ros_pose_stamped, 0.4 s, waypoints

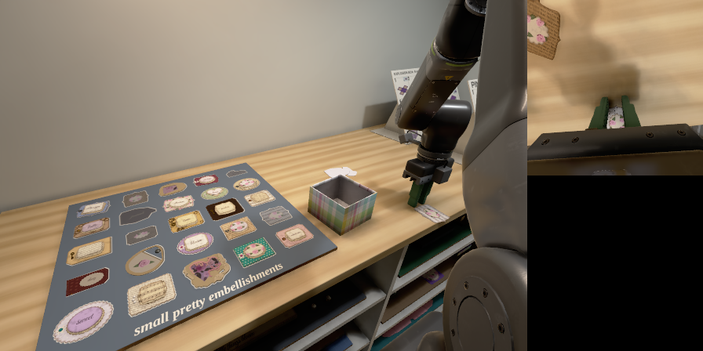R 374 -400 12, 0 0 -100, -7 -100 0, 21. Base. Camera 84 215 403, 77 -41 -49, -48 -88 -1
pose: {position: {x: 0.3744, y: -0.4002, z: 0.0121}, orientation: {x: -0.999, y: 0.037, z: -0.002, w: 0.001}}
gripper: {position: 0.0212}
base: {forward: 0.0000, left: 0.0000, turn_left: 0.000}

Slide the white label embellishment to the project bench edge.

pose: {position: {x: 0.3566, y: -0.3989, z: 0.0103}, orientation: {x: -0.999, y: 0.038, z: -0.002, w: 0.001}}
base: {forward: 0.0000, left: -0.0001, turn_left: 0.000}
